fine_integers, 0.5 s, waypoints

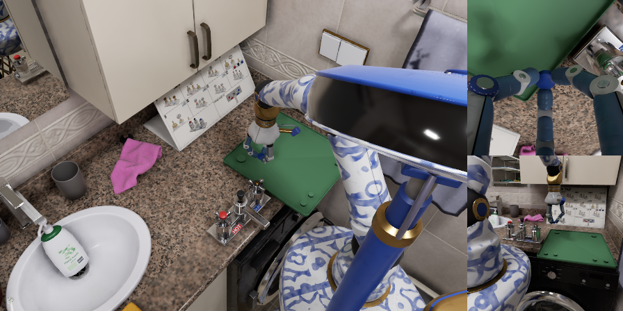R 484 129 112, 2 0 -100, -65 76 -1, 16, tips 0 -16 146, 14 8 146, -14 8 146. Base. Camera -260 428 1071, 61 -17 -77, -26 -97 1
48350,12914,11233,-10817,29303,-54,1646,0,-1586,14591,1411,829,14557,-1435,806,14588,0,0,0

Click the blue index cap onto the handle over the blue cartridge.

40651,16414,13024,-7148,30562,3,201,0,-790,14211,429,204,13993,-351,186,14008,2,-2,0
